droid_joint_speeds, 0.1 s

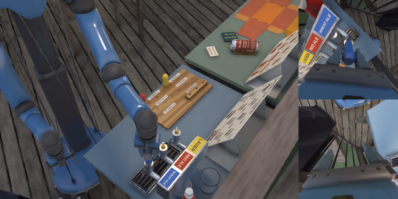R joints -7 9 104 0 -113 7, 478 -165 151, 0 0 -100, 0 100 0, 94. L joints -7 60 47 0 -107 144, 720 138 318, -1 0 -100, -68 -73 0, 41. Torso joints 833. Base. Camera 1244 -154 1341, -56 33 -76, 54 84 -4

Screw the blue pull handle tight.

[0.00, 0.00, 0.00, 0.00, 0.00, 0.00, 0.00, -0.01, -0.04, 0.06, -0.02, -0.02, 0.09, 0.99, 0.000, 0.000, 0.000, 0.00]
